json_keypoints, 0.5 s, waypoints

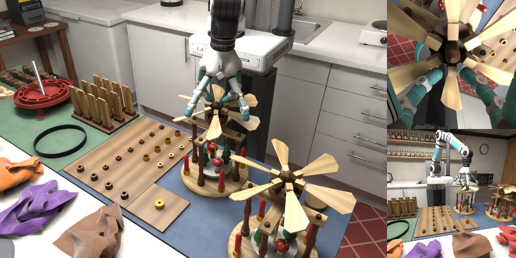R 510 232 1092, -1 -7 -100, -40 -91 7, 158, tips 0 -118 127, 112 -36 129, 12 16 147, -72 99 125, -20 -7 147. Base. Camera 1142 616 1509, -66 -49 -57, -58 81 -2
{"arm": {"points": [511.4, 240.5, 1211.6, 546.1, 313.4, 1086.0, 474.4, 151.1, 1097.9], "thumb": [0.0, -118.3, 126.7], "index": [111.8, -36.3, 129.5], "middle": [11.9, 15.9, 146.9], "ring": [-72.2, 99.0, 125.3], "little": [-19.5, -6.6, 146.8]}, "base": [0.0, 0.0, 0.000]}

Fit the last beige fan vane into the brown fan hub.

{"arm": {"points": [511.6, 240.9, 1267.4, 546.4, 314.0, 1141.8, 474.6, 151.4, 1153.7], "thumb": [0.0, -118.4, 126.6], "index": [111.8, -36.2, 129.6], "middle": [11.9, 16.1, 146.9], "ring": [-72.6, 99.4, 124.9], "little": [-19.4, -6.4, 146.8]}, "base": [-0.2, 0.5, 0.000]}
